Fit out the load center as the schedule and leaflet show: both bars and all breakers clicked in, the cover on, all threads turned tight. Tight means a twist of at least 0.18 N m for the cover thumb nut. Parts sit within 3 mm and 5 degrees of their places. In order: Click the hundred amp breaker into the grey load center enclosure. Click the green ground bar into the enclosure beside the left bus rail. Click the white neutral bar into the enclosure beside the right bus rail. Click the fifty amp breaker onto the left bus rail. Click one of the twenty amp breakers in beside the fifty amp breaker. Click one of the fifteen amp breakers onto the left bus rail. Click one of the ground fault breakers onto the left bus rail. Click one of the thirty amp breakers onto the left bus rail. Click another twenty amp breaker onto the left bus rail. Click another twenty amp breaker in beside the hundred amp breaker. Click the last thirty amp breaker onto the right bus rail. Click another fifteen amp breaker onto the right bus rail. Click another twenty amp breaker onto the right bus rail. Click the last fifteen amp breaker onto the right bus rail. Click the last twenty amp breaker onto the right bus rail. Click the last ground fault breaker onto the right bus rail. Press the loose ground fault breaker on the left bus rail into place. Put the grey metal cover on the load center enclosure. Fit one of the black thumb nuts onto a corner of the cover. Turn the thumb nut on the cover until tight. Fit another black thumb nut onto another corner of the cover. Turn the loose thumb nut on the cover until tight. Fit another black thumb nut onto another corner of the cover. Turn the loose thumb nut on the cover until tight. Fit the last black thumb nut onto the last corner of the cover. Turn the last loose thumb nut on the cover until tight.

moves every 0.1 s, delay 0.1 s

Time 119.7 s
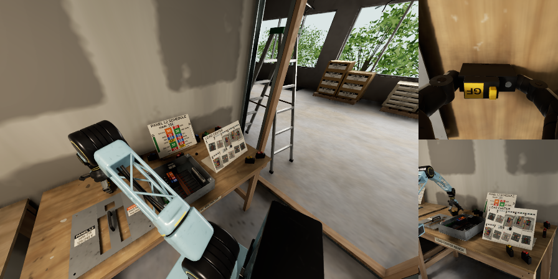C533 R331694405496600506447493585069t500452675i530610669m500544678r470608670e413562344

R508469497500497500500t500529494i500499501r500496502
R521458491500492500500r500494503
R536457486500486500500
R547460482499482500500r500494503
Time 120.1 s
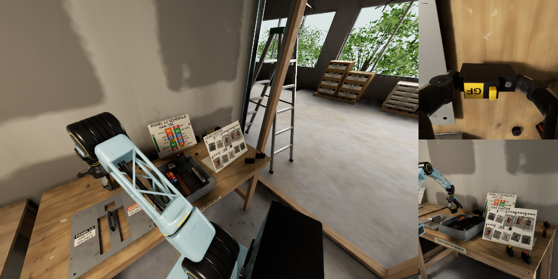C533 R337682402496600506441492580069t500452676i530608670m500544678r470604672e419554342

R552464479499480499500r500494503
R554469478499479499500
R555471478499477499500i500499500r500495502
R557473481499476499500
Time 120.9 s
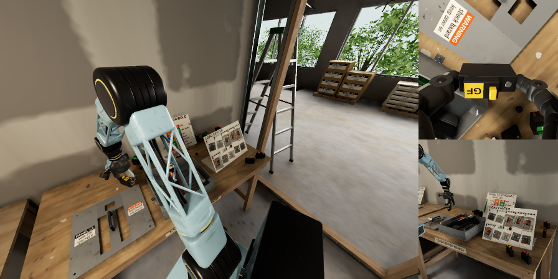C533 R382658387492600503404492528069t500452676i530604672m500544678r470595676e459520332

R565490498499474499500
R565495502499474499500
R565500506499475499500
R564504510499475499500
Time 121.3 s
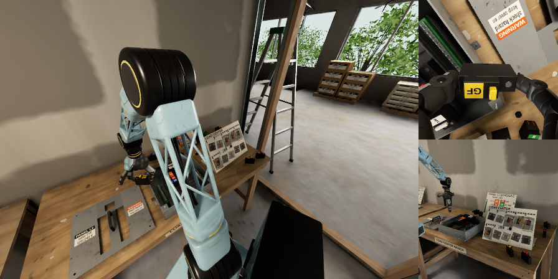C533 R408655387492600500401492490069t500452676i530602673m500544678r470594676e477512326

R563508512500476499500
R562515513500478499500
R559522512500480499500
R550533510500481499500
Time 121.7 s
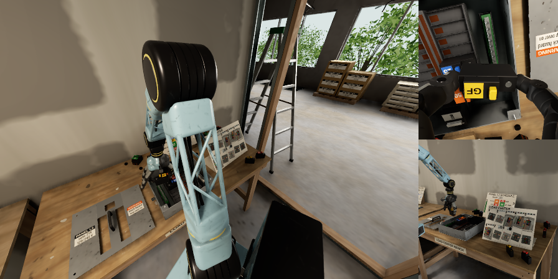C533 R434659391493600498409492459069t500452676i530602674m500544678r470594676e487510325

R538542508500484499500
R522541505500489499500
R509533502500494499500
R502518499
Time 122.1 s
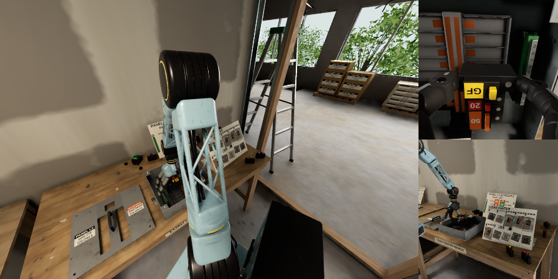C533 R447675394494600496420492441069t500452676i530602674m500544678r470594676e490514336

R500506499
hold
hold
hold
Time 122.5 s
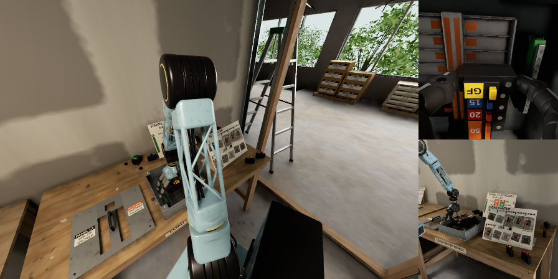C533 R447678394495600496420493440069t500452676i530602674m500544678r470594676e489515340

hold
hold
R499500500
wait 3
R498501502
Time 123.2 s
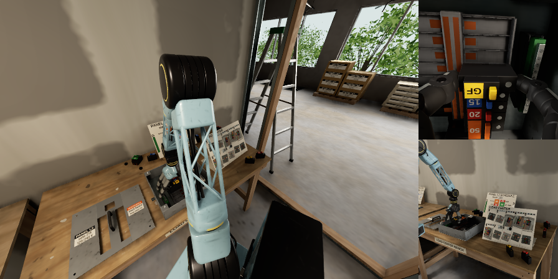C533 R447678394495600496420493440069t500452676i530602674m500544678r470594676e488515340

R496504505501500500500
R496507505
R497508503
R499508502
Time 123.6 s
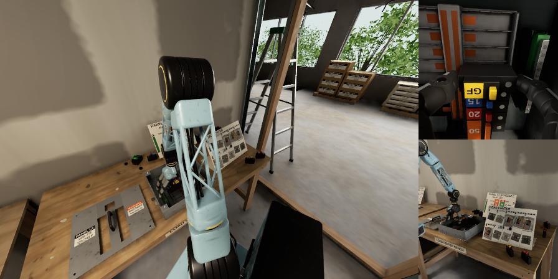C533 R446681396495600497420494440069t500452676i530602674m500544678r470594676e487516342

R500509501
R500510500
R500509500
R500510500
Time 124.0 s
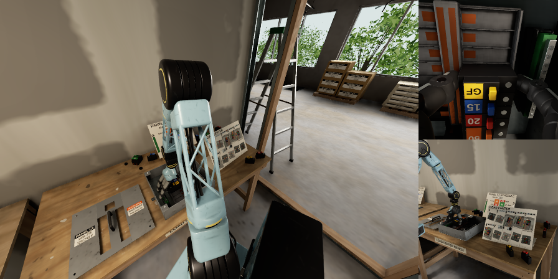C533 R446684396495600497420494440069t500452675i530602674m500544677r470594676e486518346

R500513500
hold
hold
R500503499
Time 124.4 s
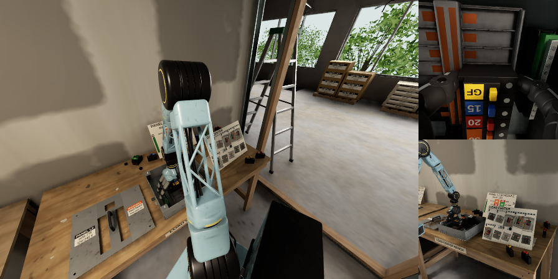C533 R446684397495600498420494440069t500453675i530602674m500545677r470594676e485519347

R500497499
R500496499
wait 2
R500499500t500522496i500499500m500467492
R500501500t500508499m500488499
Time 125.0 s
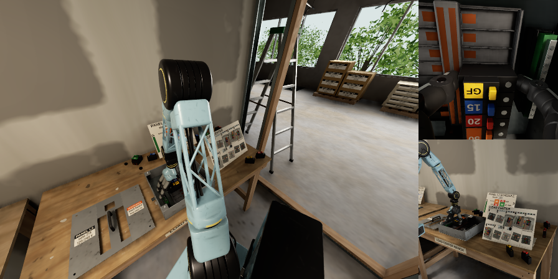C533 R446684396495600497420494440069t500452676i530602674m500544677r470594676e486518345

Rt500499500i500501500m500500501
R500500500i500501500m500501500
R499498499t500499500
R499495499
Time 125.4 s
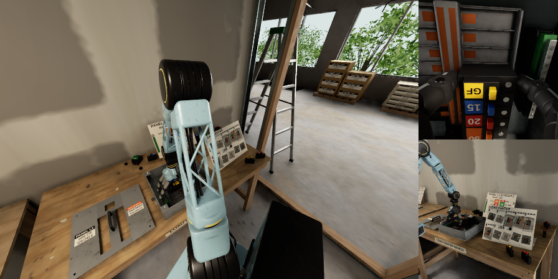C533 R446684396495600497420494440073t500450676i530602674m500547678r470594676e486518346

R499489499t500498500m500502500
R499483499t500494500i500508495m500507500r500510495
R498474500t500490500i500512492m500510500r500520489
R496468505500499500500t500487500i500512492m500512500r500520489
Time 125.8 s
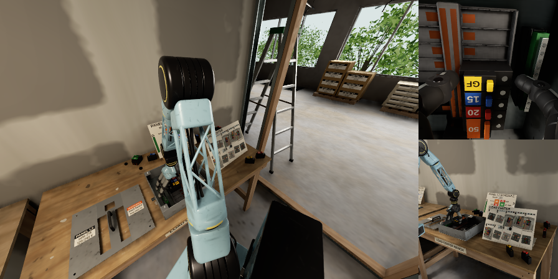C533 R445679396494600497420494440081t500446676i530605672m500550678r470599674e487516342

R482470519501496501500i500512491m500511500r500518488
R466478532502493502500t500495500i500511491r500512491
R454490541502491503500i500510492r500508493
R451497542502490503500
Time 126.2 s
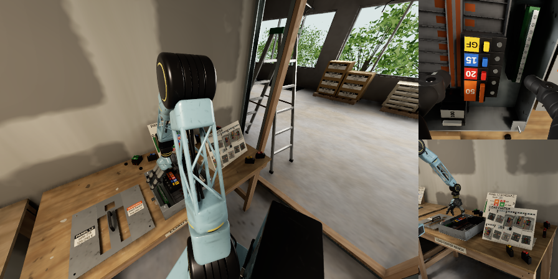C533 R436668405493600498424494435103t500436676i530620661m500562678r470621660e488515338

R452501543503489504500r500502498
R451502543504487505500i500501499r500505496
R451503543504487506500r500505496
R452503543504486506500r500503497
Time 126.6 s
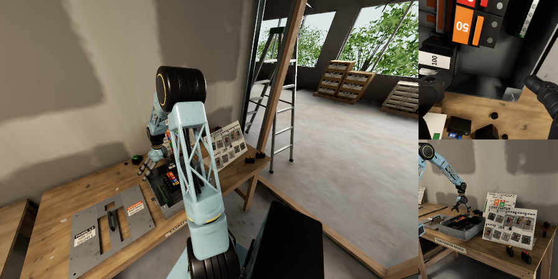C533 R416667422488599500437492423103t500436676i530624657m500562678r470623658e482523352

R452503543504486506500
R452502543504486507500
R451502543503486507500r500503497
R452503544503486507500
